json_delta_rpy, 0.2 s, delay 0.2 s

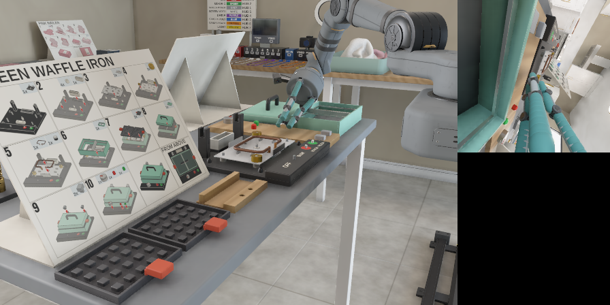R 502 -138 51, 0 90 -44, -87 21 44, 21. Base. Camera 43 1014 355, 46 -83 -31, -88 -48 0

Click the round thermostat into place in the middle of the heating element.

{"arm": {"grip": 0.12}}
